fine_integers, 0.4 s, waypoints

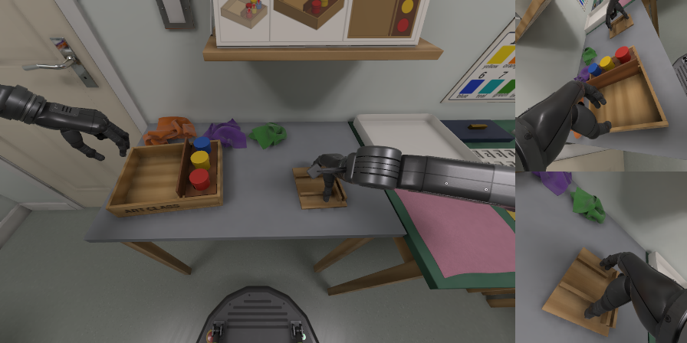R 470 -192 25, 0 0 -100, 100 6 0, 94, tips 15 -8 124, 24 101 125, 6 101 125, -10 40 66, -21 39 59. L 478 374 142, 0 0 -100, -42 91 0, 35, tips 15 -22 124, 24 -71 125, 6 -72 125, -10 -40 66, -22 -39 59. Base. Head 0 42. Camera 161 1 471, 62 0 -79, 0 -100 0
46974,-19202,2510,21523,22845,48,9432,1475,-809,12425,2424,10131,12526,620,10114,12525,-1027,4017,6557,-2131,3925,5911,47831,37368,14166,-6744,30668,-36,3497,1453,-2173,12441,2391,-7148,12503,613,-7190,12536,-1006,-4004,6604,-2165,-3942,5934,0,0,0,-10,7323

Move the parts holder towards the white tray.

46975,-19208,2511,21525,22846,46,8055,1491,-106,12459,2367,9253,12546,617,9358,12523,-1035,4008,6559,-2117,3961,5888,47824,37368,14166,-6744,30665,-24,3514,1454,-2110,12439,2388,-7153,12500,611,-7195,12532,-1008,-4008,6620,-2148,-3965,5909,-3,6,2,-3,7323
